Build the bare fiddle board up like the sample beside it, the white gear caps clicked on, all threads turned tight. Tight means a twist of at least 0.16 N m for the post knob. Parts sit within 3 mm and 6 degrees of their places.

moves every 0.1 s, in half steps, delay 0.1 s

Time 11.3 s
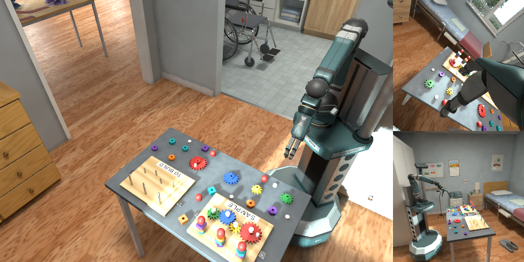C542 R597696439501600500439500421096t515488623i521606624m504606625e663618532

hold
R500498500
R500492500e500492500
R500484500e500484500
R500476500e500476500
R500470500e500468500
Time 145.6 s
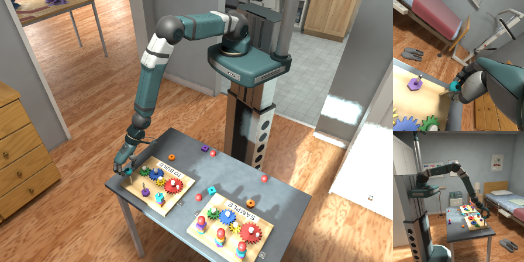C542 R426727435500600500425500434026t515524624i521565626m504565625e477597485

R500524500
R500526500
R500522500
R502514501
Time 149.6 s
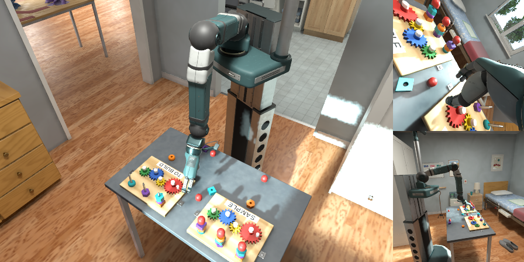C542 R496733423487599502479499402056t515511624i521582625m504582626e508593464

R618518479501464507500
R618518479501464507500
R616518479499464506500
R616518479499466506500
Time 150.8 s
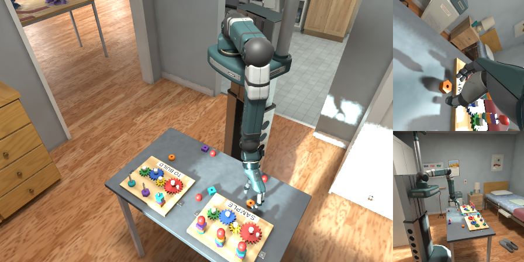C542 R556743413478597490542500409056t515511624i521582625m504582626e550604456

R504500502
hold
hold
hold
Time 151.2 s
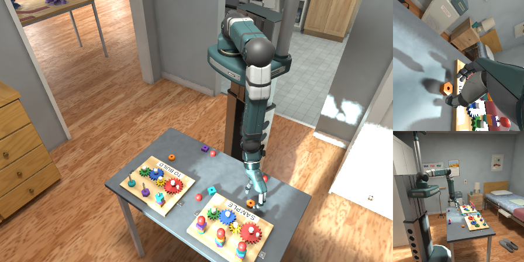C542 R557743413478597490542500409056t515511624i521582625m504582626e551604456

R498512499t500505500i500495500m500494499
R498526499
R500534500t500505500i500495500m500495500
R500532500t500504500i500495500m500495500
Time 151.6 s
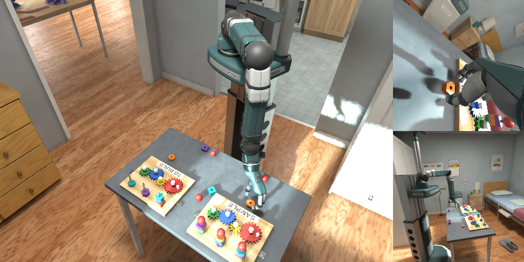C542 R557747413478597490542500409048t515515624i521578625m504577625e551607455

R500526500t500504500i500495500m500496500
R500516500t500504500m500495500
Rt500504500i500496500m500495500
Rt500504500i500496500m500495500
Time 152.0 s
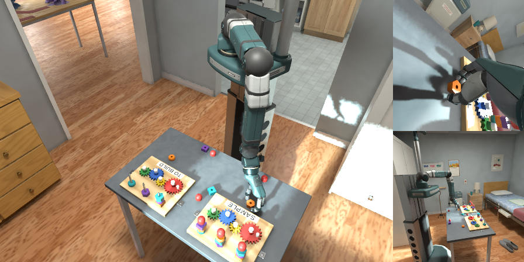C542 R557752413478597490542500409038t515519624i521573625m504572625e551612455

Rt500504500i500496500m500495500
Rt500504500i501496500m500495500
Rt500504500i501496500m500495500
Rt500499500i500496500m501500500
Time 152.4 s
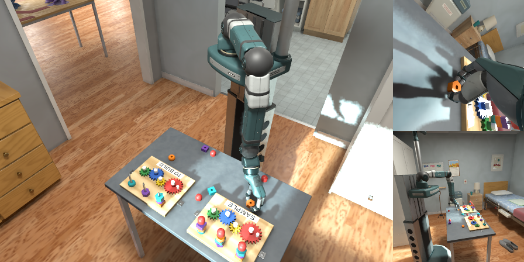C542 R557751413478597490542500409030t515523625i521568625m504567625e551612455

Rt500502500i499500500m500499500
R500498500t500507498i500498499m500498499
R500488500t501513497i500496498m500496498
R495474502t501515497i500493498m500495498
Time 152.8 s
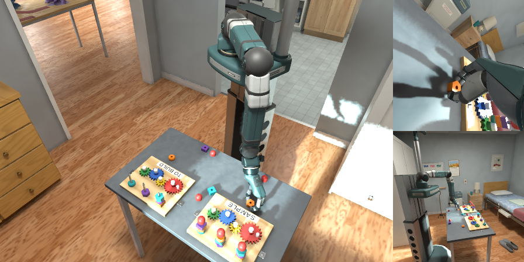C542 R557751413478597490542500409028t515524624i521568625m504567626e551612455

R479462504500504500500t501513497
R457460508500510500500
R429466513500516500500t500512497
R405472518500520500500i500492498
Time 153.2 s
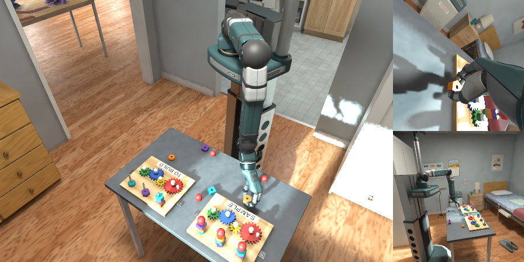C542 R551744414478597491538500408027t516525624i521568625m504567625e548605455

R392478518500524500500
R387482519500526500500
R387482519500526500500
R386482520500526500500
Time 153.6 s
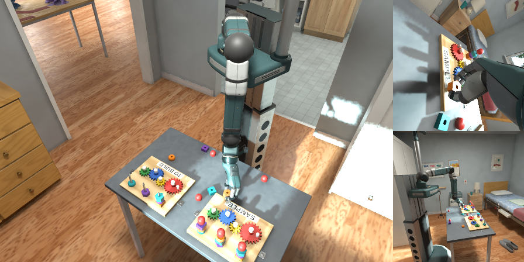C542 R529739417477597495521500402027t515525624i521567625m504567625e534600456

R385482520500526500500
R384480521502526501500
R386482522502526501500
R386482520499524502500
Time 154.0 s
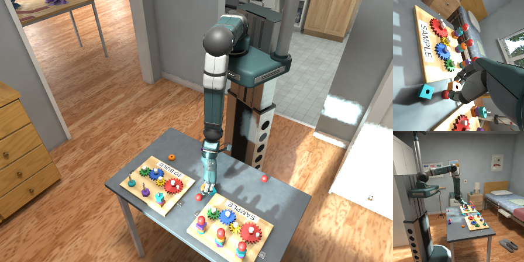C542 R506735421476597500502500400027t515525624i521567625m504567625e519596459

R386482520499524502500
R384480521500524500500
R386480522500524500500
R386480522500524500500
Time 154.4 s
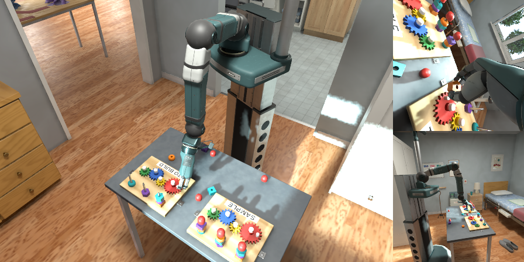C542 R483731425476597504484500401027t515525624i521567625m504567625e505593465

R386482520500522500500
R386482520500522500500
R387482523499520502500
R387480523499520502500
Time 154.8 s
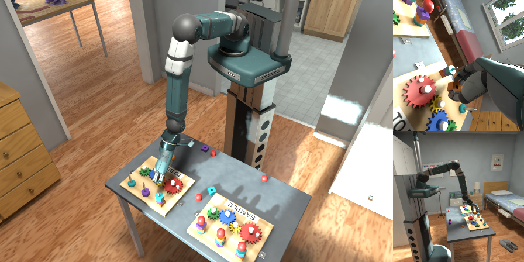C542 R460728429477597508468500405027t515525624i521567625m504567625e493591473

R386480522500520500500
R388482521500518500500
R402488520500516500500
R418496517500512500500
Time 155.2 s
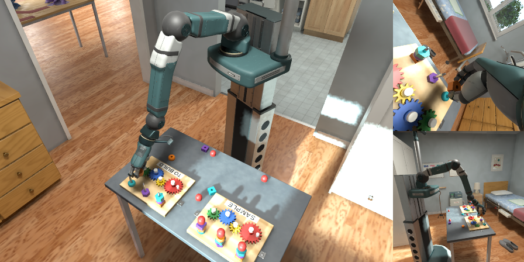C542 R437724433479597511455500410027t515525624i521567625m504567625e484591480

R445508511499508502500
R471516507
R489512504
R497504503500500500500
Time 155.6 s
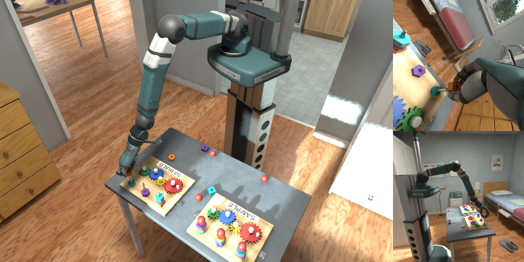C542 R427726435479597512451500413027t515525624i521567625m504567625e479595483

hold
hold
R500504500
R502508501
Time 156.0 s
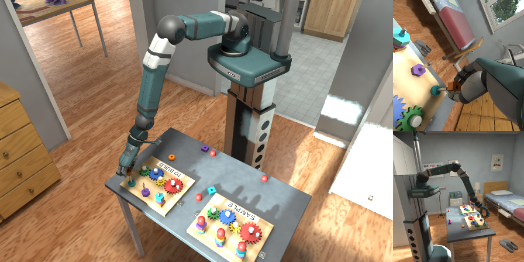C542 R427726435479597512451500413027t515525624i521567625m504567625e479596483

R502516501
R500522500
R500526500
R500524500
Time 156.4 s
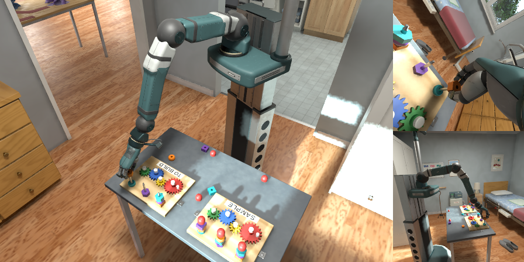C542 R427730435479597512451500413027t515525624i521567625m504567625e479599483

R502514501
R500504500
hold
hold
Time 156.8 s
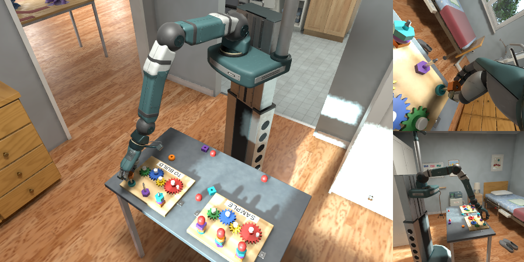C542 R427732435479597512451500413027t515525624i521567625m504567625e478602483

R497506501495512491500
R497512501489524484500
R497516503486530481500
R495516502486532483500
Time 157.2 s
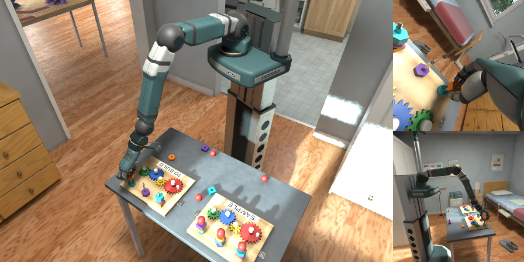C542 R427734435487599509442500419027t515525624i521567625m504567625e478603483

R497514503486532483500
R497514503485532485500
R497516503484530487500
R498518504481530488500
